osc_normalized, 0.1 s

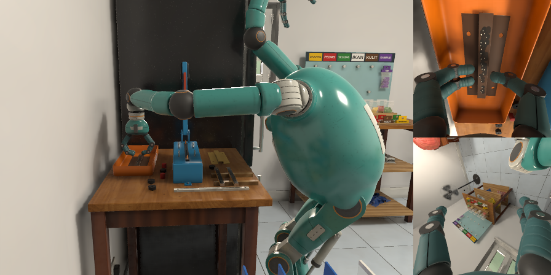R 120 -243 624, -49 -50 -71, 70 26 -66, 126, tips 0 -75 146, 12 74 147, -12 74 147. L 643 260 35, 0 0 -100, -88 -47 0, 25, tips 0 22 129, 12 -20 130, -12 -20 130. Base. Camera -94 1276 381, 39 -90 -21, -92 -40 1

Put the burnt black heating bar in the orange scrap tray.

[0.000, 0.000, 0.000, 0.000, 0.000, 0.000, -1.00, 0.000, 0.000, 0.000, 0.000, 0.000, 0.000, 0.000, 0.000, 0.000, -0.021, -0.005, 0.144, 0.000, 0.000, 0.000, 0.60, 0.000, 0.000, 0.000, 0.000, 0.000, 0.000, 0.000, 0.000, 0.000, 0.000, 0.000, 0.000]
